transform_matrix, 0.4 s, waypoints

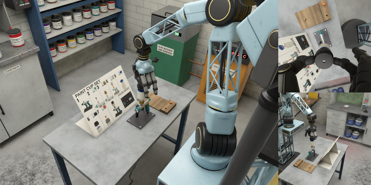R 567 -169 301, 0 0 -100, -94 35 0, 47, tips 0 -39 160, 30 95 176, 0 32 160, -30 95 176. Base. Camera -54 656 1064, 48 -62 -62, -78 -63 2
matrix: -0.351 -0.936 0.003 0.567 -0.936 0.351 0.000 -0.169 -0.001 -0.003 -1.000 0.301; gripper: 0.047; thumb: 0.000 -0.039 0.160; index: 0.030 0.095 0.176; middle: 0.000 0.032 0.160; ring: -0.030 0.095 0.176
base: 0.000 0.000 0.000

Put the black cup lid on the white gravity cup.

matrix: -0.351 -0.936 -0.012 0.566 -0.936 0.351 -0.011 -0.169 0.015 0.007 -1.000 0.294; gripper: 0.032; thumb: 0.000 -0.028 0.155; middle: 0.000 0.021 0.157; ring: -0.030 0.095 0.177
